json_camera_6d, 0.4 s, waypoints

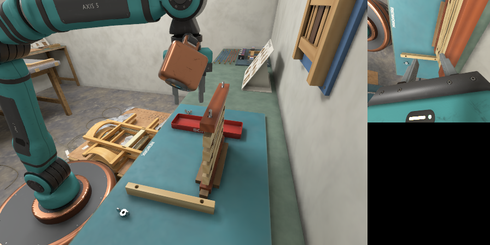R 13 -64 479, 5 85 53, 100 -8 4, 54. Camera 1270, -4 -84 -54
{"arm": {"position": [0.013, -0.064, 0.479], "rotation": [-0.075, -0.528, 0.846, 0.996, -0.079, 0.038], "gripper": 0.054}}

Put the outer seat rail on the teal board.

{"arm": {"position": [0.082, -0.086, 0.483], "rotation": [0.293, -0.523, 0.800, 0.955, 0.121, -0.271], "gripper": 0.054}}
